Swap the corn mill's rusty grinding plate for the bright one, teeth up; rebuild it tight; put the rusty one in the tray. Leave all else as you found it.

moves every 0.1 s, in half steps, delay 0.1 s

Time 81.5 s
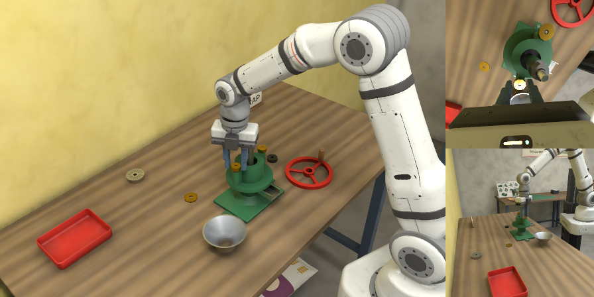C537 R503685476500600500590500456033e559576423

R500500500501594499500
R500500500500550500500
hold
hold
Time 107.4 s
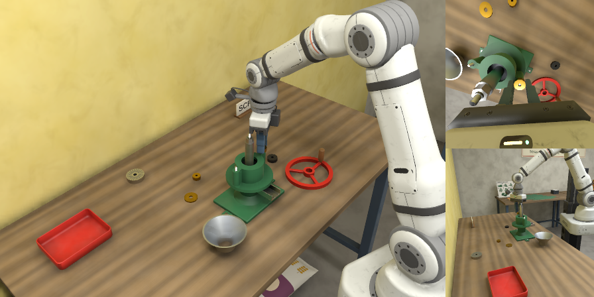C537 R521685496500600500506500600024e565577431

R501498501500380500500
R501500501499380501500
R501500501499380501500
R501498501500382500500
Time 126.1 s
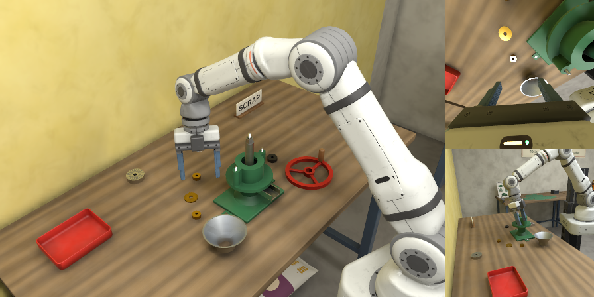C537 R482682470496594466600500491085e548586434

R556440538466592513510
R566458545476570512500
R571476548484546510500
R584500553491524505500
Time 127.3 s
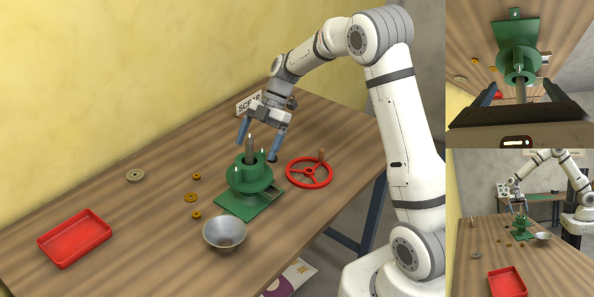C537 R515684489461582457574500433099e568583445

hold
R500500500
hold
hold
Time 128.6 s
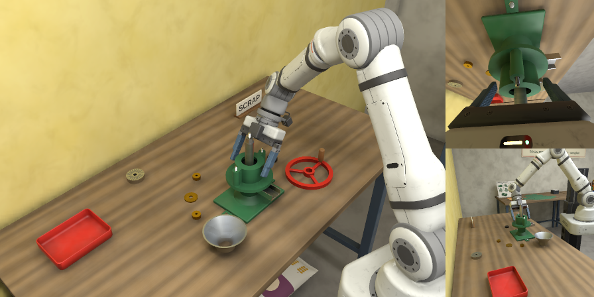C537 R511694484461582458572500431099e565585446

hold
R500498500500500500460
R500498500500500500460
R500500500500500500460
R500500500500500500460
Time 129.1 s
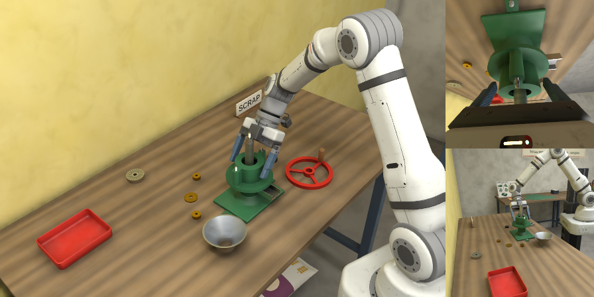C537 R511694484461582458572500431092e565585446

R500500500500500500460
R500500500500500500460
R500500500500500500490
R500500500500500500490
R500500500500500500490
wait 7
R500486500
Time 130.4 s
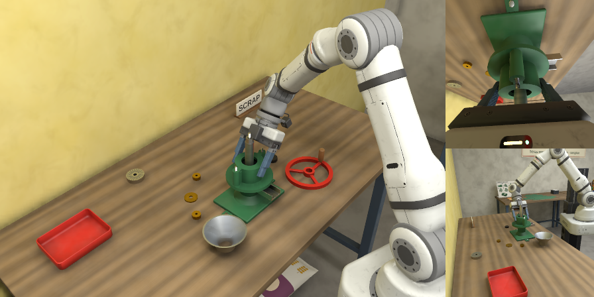C537 R511694484461582458572500431080e565585446

R500472500
R500448500
R501426501
R501414501
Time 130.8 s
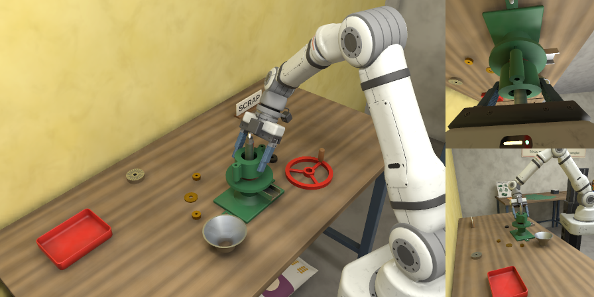C537 R511685484461582458573500431080e567582442

R501412501
R500414500
R500412500
R500414500
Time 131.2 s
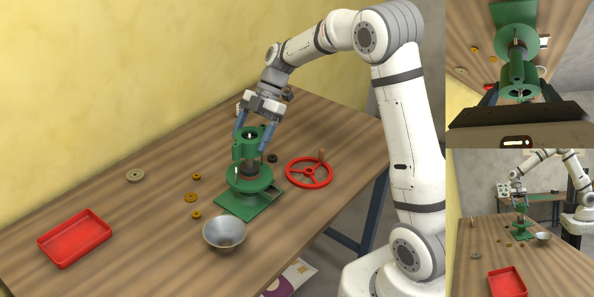C537 R511668484461582459572500431080e571577435

R500416503
R497428511
R491442522
R484468544
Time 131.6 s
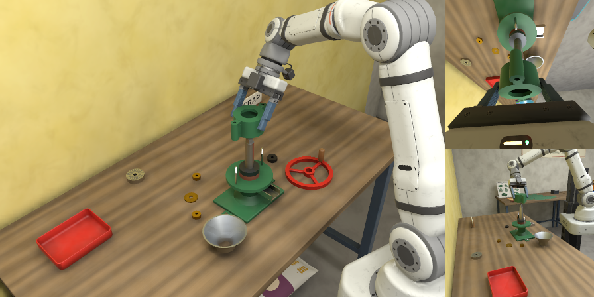C537 R510654486461582459572500431080e572576432

R475494563
R469528583
R466552591
R466576591
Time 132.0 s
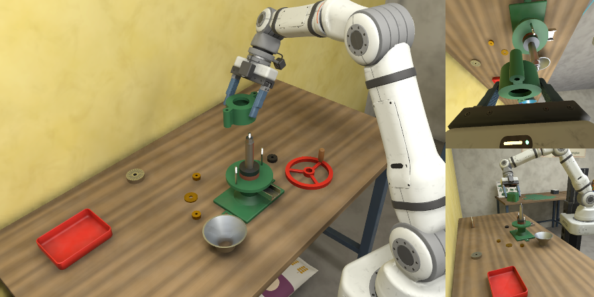C537 R504658502461582458573499431080e566585446

R467590584501498501500
R472602572
R476608562
R481614549500500500500
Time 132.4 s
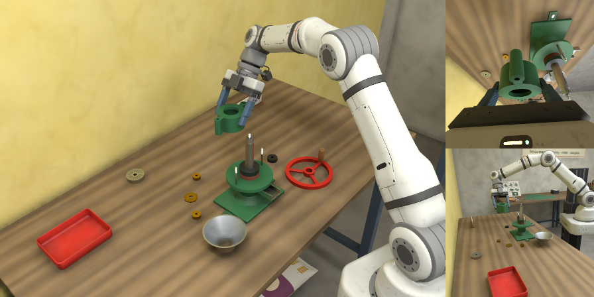C537 R498678517461582458573500432080e559602462

R484618541500498500500
R488620528
R494614520
R498594510
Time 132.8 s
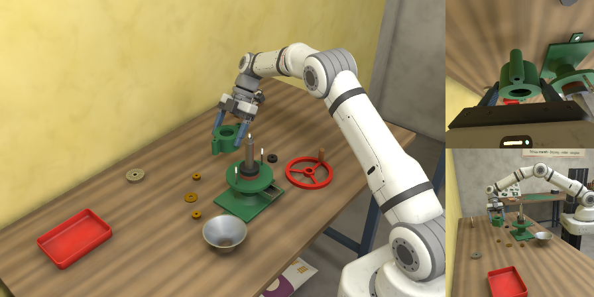C537 R495703524462582457574499433080e554618471

R500574503
R501550499
R501532499
R503516500
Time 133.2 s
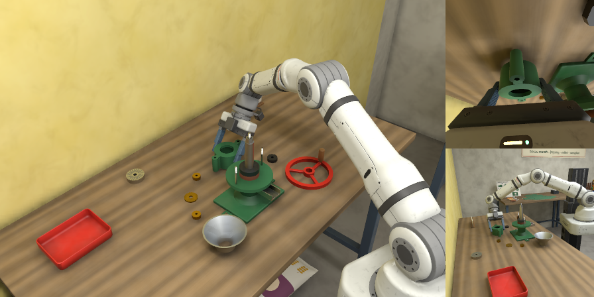C537 R495715524462582458574500433080e553625474

R500508500
R501502499
hold
hold
R500500500
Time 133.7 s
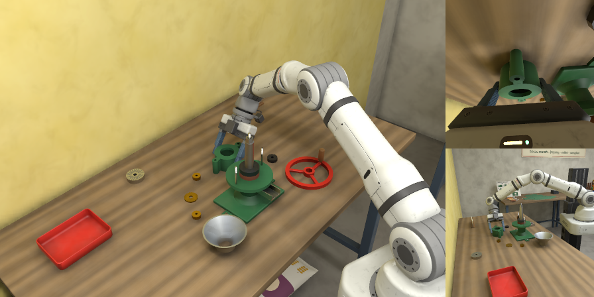C537 R495716524462582458574500433080e553626474

R499500499500500500515
hold
hold
hold
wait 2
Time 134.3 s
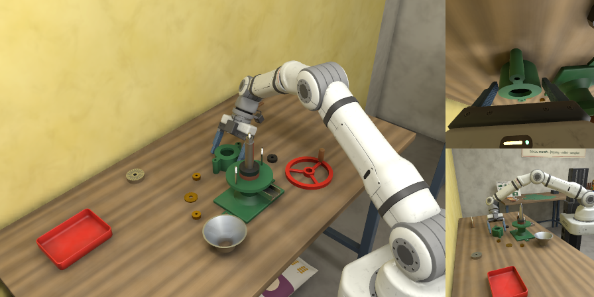C537 R495716524462582458574500433095e553626474

R500496500
R500482500
R500462500
R501434499
R506414494
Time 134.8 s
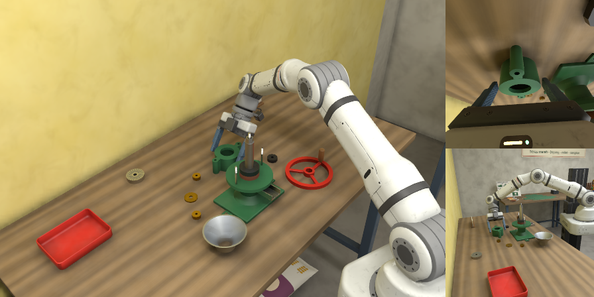C537 R495711524462582458574500433095e554622473

R519394479
R533384460500500500491
R548382440
R555390427500500500471
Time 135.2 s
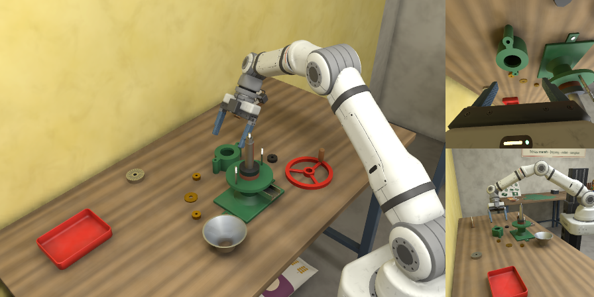C537 R500690518461582458574500432095e559604463

R560402418
R558416411497498500465
R550440408
R536466416
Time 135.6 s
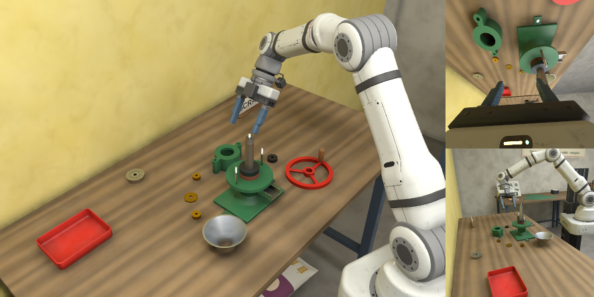C537 R512671502461582458574500433061e569585446

R514500428
R495526443
R485544459
R481544471
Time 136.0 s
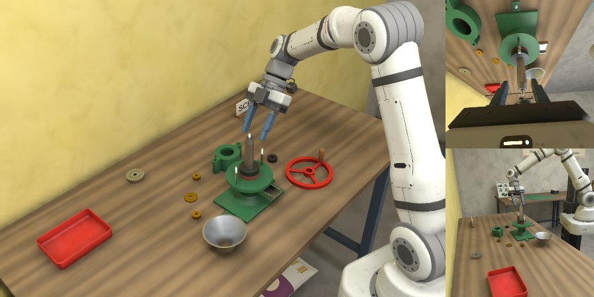C537 R514672488461582457574500433048e570580439

R485536481
R489524488
R494510494
hold
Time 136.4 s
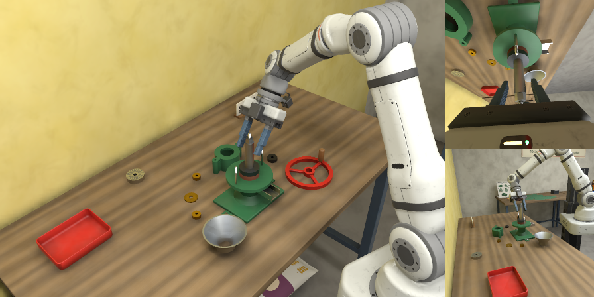C537 R511679484462582457574500433048e568581440

R500500500
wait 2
R499500499
R499500499500500500460
R499500499500500500460
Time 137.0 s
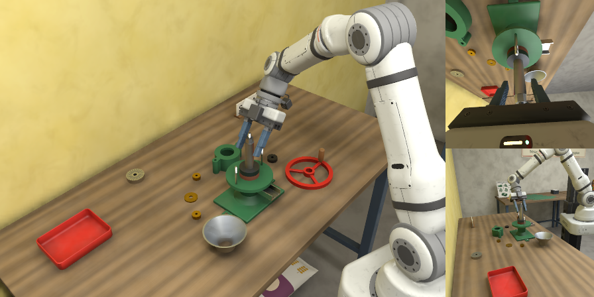C537 R511679484462582457574500433048e568581440

R499500499500502500460
R500500500500500500460
R501498499501500499467
hold
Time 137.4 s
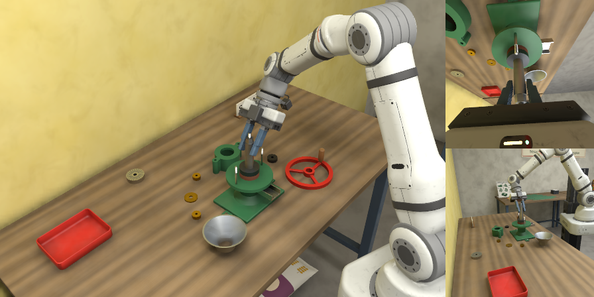C537 R511679484461582457574500433024e568580439

R500496500500500500500
R500482500
R500460500
R500432500
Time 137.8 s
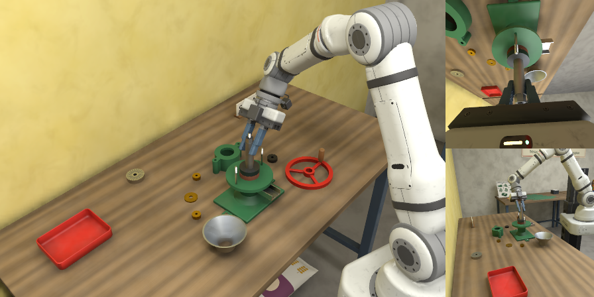C537 R511677484462582457574500433024e569579438

R501408501
R501396501
R500396500
R500402500
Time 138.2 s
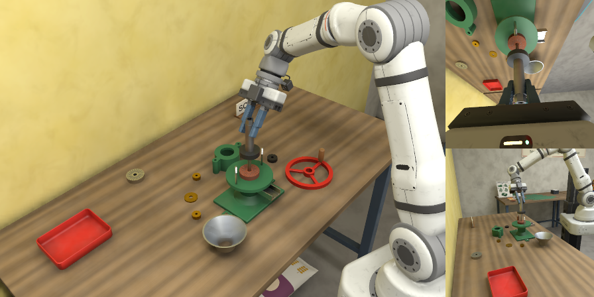C537 R511659484462582458574500433024e572575432

R503410500
R514432497
R531458492
R557490487
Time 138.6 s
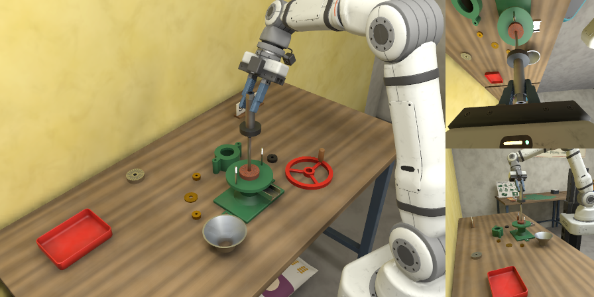C537 R512643484462582458574500433024e575573427

R580518482
R597552479
R601576478
R594598479
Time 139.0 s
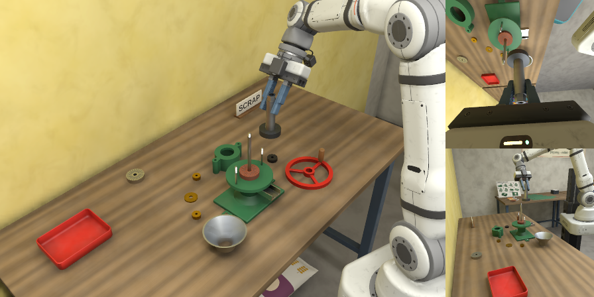C537 R529650480461582458574500433024e582570423

R581608480
R567618486
R554622490
R540626492
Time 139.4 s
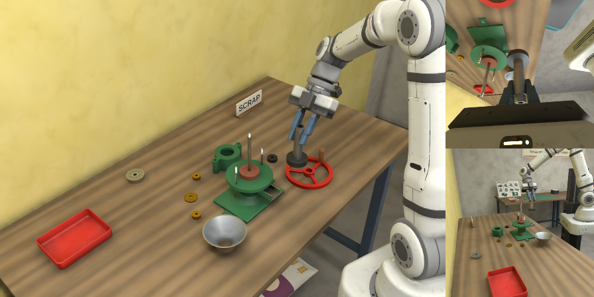C537 R544673477461582458574500433024e584572429

R527624493
R516608496
R509586497
R504560499
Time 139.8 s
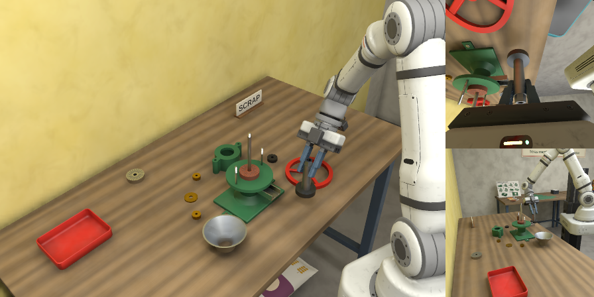C537 R549697476462582457574500433024e583579442

R501538499
R500522500
R500512500
R500504500
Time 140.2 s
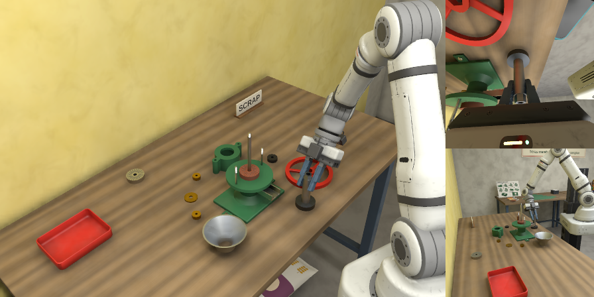C537 R550705475462582458574500433024e582582447

hold
hold
hold
R500500500500502500518
hold
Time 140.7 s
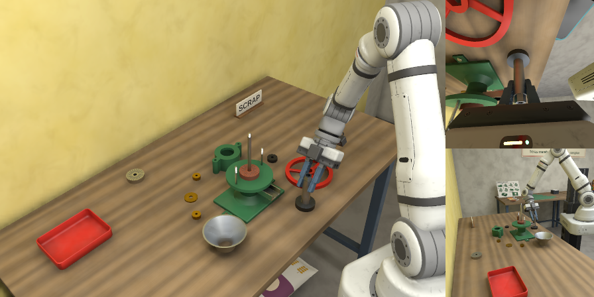C537 R550705475461582458574500433024e582582447

hold
hold
R500496500
R500484500
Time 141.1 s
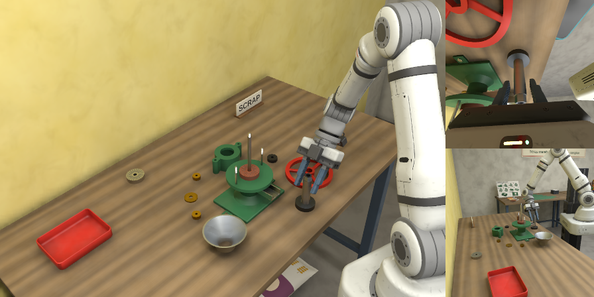C537 R550705475461582458574500432042e582582446

R500466500
R499444501
R496428501500498500506
R487422512
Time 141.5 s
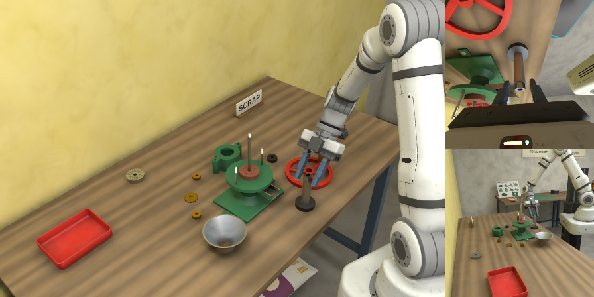C537 R549695476461582458574500433042e583577440

R471428525500500500521
R445436547
R422446561499500501517
R407466562
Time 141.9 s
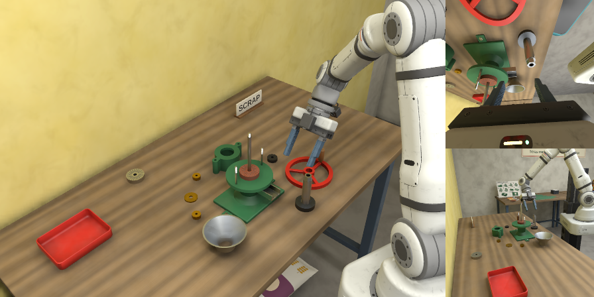C537 R540681484462582458574500433072e581577437

R403490555500500500500
R410518534
R420538515
R437556492
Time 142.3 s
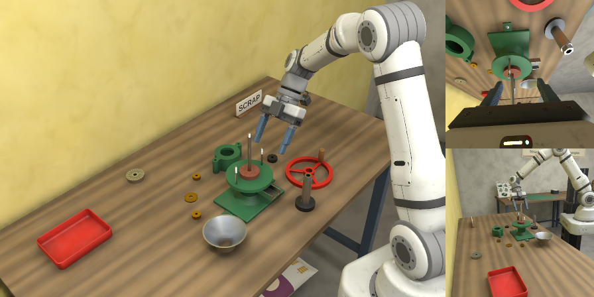C537 R521683491462582458574500433074e572583445

R451564478
R465560472
R476548476
R485532484
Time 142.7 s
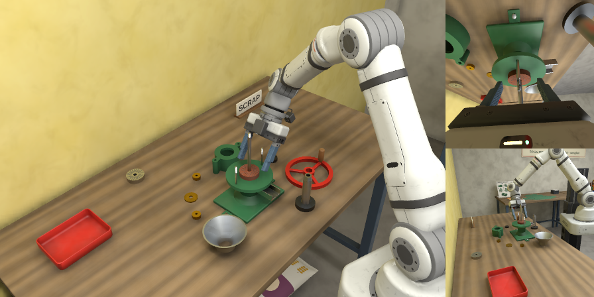C537 R513695487462582458574500433074e566587448

R493520490
R496508496
hold
hold
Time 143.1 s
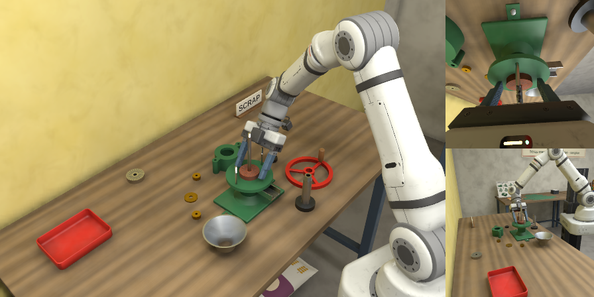C537 R512697485461582458574500433074e565587448

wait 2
R500498500500500500460
R499498501500500500460
R499500501500500500460
R499500499500500500460
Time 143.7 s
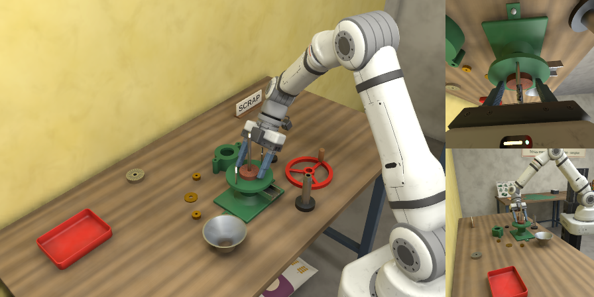C537 R512697486461582458574500433058e565587448

R499500499500500500460
R500500500500500500490
R500498500500500500490
R500486500500500500490
R500470500
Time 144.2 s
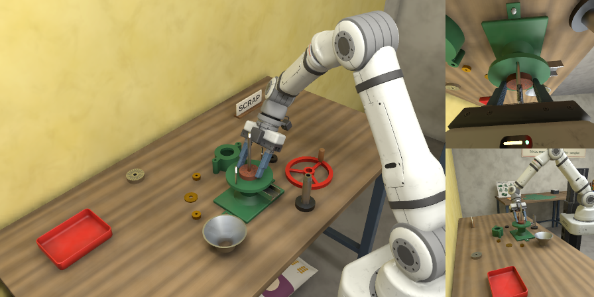C537 R512697485461582458574500433055e565587448

R500446500
R501426499
R500414500
R501412499
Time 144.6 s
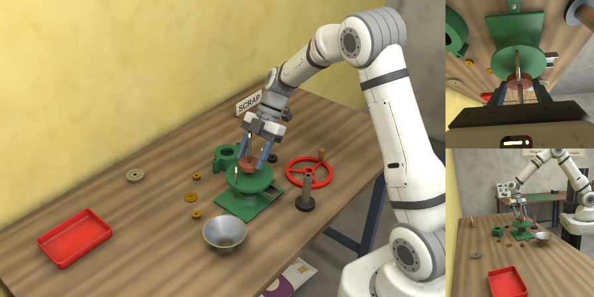C537 R512686485462582458574500433055e568582442

R500412500
R500412500
R500414500
R497422500
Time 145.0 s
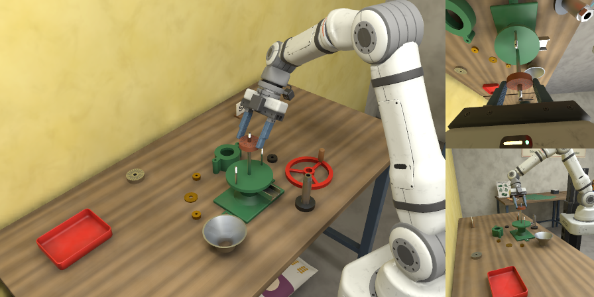C537 R512668485462582458574500433055e571577435

R484440498
R468462498
R442492497
R418520498
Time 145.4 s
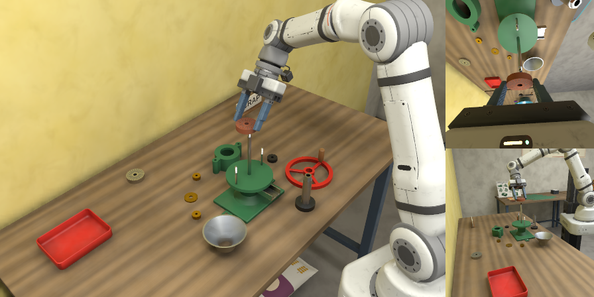C537 R508657485462582458574500433055e570577433

R397548497
R387566495
R384578495
R387584495
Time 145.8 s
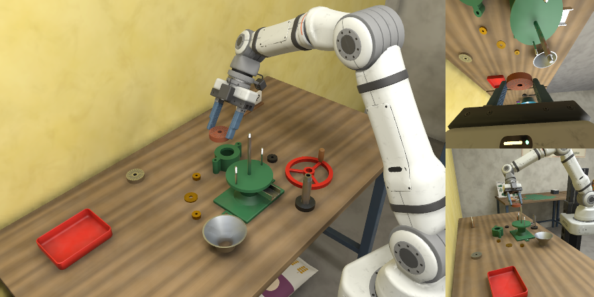C537 R487667484462582458574500433055e557585440

R390590495
R394592497
R398596498
R401600498
